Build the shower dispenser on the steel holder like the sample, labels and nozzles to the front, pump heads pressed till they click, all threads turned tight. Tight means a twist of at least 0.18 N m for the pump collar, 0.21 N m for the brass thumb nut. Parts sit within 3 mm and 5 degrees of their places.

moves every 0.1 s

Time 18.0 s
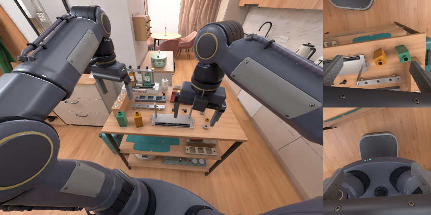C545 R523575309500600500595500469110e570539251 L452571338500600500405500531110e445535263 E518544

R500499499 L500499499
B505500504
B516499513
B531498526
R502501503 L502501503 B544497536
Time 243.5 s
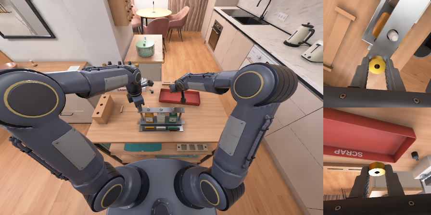C553 R520636386485582556403500475025e555543295 L464631346500600500542500409025e435537281 E500553

R509476446500493500500
R509478447500493500500
R509479447499493499500
R508482449499494499500
R507487455499494500500
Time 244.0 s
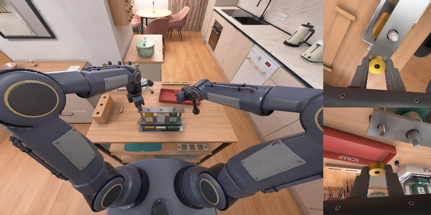C553 R524624358479582554407500463025e570536267 L464631346500600500542500409025e435537282 E500553

R505493466499495500500
R504496475500497500500
R502498487
hold
R500500499499500500500
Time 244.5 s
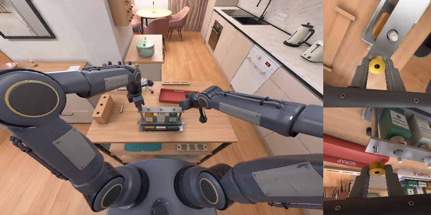C553 R526623347476582553409500458025e574537256 L464631346500600500542500409025e435537282 E500553

hold
hold
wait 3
R499499499
hold
hold
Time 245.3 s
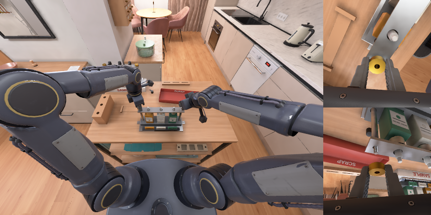C553 R526623347476582552409500458025e574537256 L464631346500600500542500409025e435537282 E500553

hold
R500507499
R500514499
R500515499
R500512499
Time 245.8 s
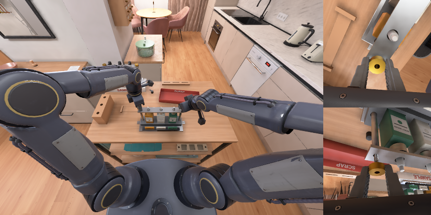C553 R526628347476582552409500458025e573536259 L464631346500600500542500409025e435537282 E500553

R500507499
R500502499
hold
hold
R500501499
R500503499501500500511
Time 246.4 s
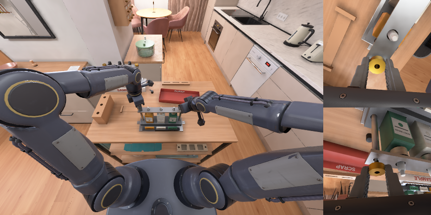C553 R526630347476582552409500458025e573536261 L464631346500600500542500409025e435537282 E500553

R499503499
hold
hold
hold
hold
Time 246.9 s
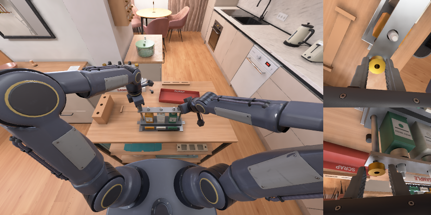C553 R526631347476582553409500458036e572536262 L464631346500600500542500409025e435537282 E500553

R501499499498500499500
R501500499490500495500
R501502498482500491500
R500502498475500489500
R500501497472500487500
